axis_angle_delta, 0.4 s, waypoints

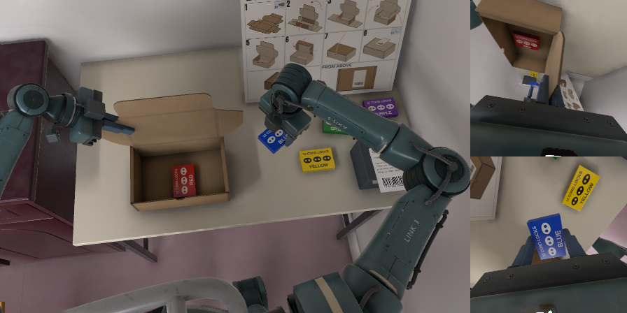R 469 -307 898, 1 1 -100, -91 -42 -2, 55. L 561 29 950, -13 -69 -71, 98 -19 0, 3. Base. Camera 116 -96 1709, 37 -10 -92, -30 -95 -1

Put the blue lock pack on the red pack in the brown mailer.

right position: -4.6 8.3 0.2; rotation: -0.01 0.01 1.00 33.4; gripper: 5.1
left position: 0.0 0.0 -0.5; rotation: -0.22 0.97 0.12 0.2; gripper: 0.0
base: 0.0 0.0 0.0
